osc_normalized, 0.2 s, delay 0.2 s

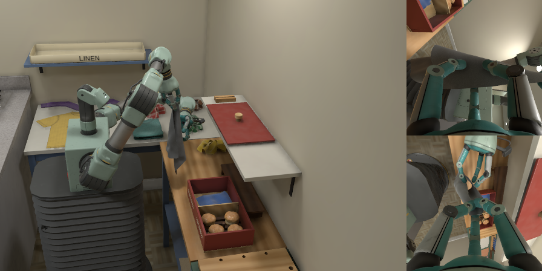R 394 48 405, 27 5 -96, 80 -57 19, 0, tips 0 -4 147, 8 2 148, -6 6 148. L 428 65 252, -31 -93 -17, 43 -30 85, 36, tips 0 26 147, 23 -13 146, -22 -13 147. Base. Camera 127 -1540 1156, 22 85 -49, 97 -22 4

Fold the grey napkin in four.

[0.000, 0.000, 0.000, 0.000, 0.000, 0.000, 0.55, 0.000, 0.000, 0.000, 0.000, 0.000, 0.000, 0.000, 0.000, 0.000, 0.000, 0.000, 0.000, 0.000, 0.000, 0.000, 0.50, 0.000, 0.000, 0.000, 0.000, 0.000, 0.000, 0.000, 0.000, 0.000, 0.000, 0.000, 0.000]
